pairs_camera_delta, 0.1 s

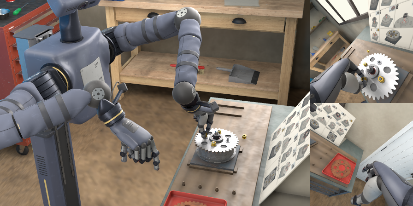R -40 159 1228, 4 88 48, 91 17 -39, 56, tips 15 -1 125, 15 95 126, 6 44 74, -10 40 65, -22 39 59. L 175 103 1590, 4 88 48, -62 39 -68, 1, tips 16 -35 124, 16 -58 126, 7 -45 63, -10 -43 56, -22 -42 51. Base. Camera 1826, -4 -88 -48

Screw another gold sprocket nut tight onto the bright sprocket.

R: position x=+1 y=+0 z=+0 grip=+1 index index_x=+0 index_y=+0 index_z=+0 middle middle_x=+0 middle_y=+0 middle_z=-1 ring ring_x=+0 ring_y=+0 ring_z=+0 little little_x=+1 little_y=+0 little_z=+0 | L: position x=+1 y=+0 z=+0 rotation rx=+0.9 ry=+22.3 rz=+12.1 grip=-1 thumb thumb_x=+2 thumb_y=-15 thumb_z=-5 index index_x=+3 index_y=+14 index_z=-5 middle middle_x=+0 middle_y=+0 middle_z=+0 ring ring_x=+0 ring_y=+1 ring_z=+0 little little_x=+1 little_y=+1 little_z=+0
